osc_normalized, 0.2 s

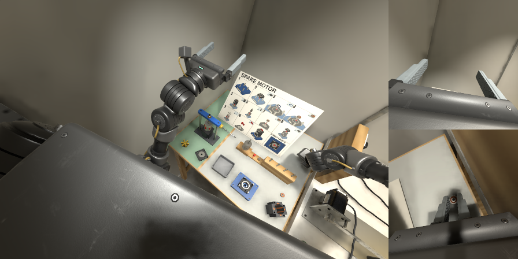R 623 -385 18, 49 -26 -83, -46 -89 0, 18. L 544 138 502, 93 -30 20, -32 -95 7, 110. Base. Camera 112 31 750, 48 24 -85, 44 -90 0

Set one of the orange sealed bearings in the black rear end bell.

[0.003, 0.000, 0.012, 0.000, 0.000, 0.000, 0.75, 0.000, 0.000, 0.000, 0.000, 0.000, 0.000, -1.00, 0.000, 0.000, 0.000]
